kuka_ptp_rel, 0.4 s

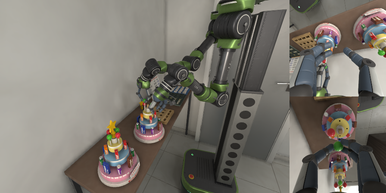R joints -55 48 54 145 83 62, 523 299 1111, -1 0 -100, -99 15 1, 15, tips 0 -17 145, 12 15 146, -12 15 146. L joints 43 -4 134 5 -86 -156, 402 442 1131, 29 -19 -94, 54 84 0, 27, tips 0 23 145, 12 -22 147, -12 -21 147. Torso joints 785. Base. Camera 230 1056 1514, 32 -85 -42, -94 -34 -5

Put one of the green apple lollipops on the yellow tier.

R: PTP_REL {A1 -0.56, A2 0.03, A3 -0.81, A4 0.10, A5 0.24, A6 1.21}
R: GRIP(0.2)
L: GRIP(27.2)
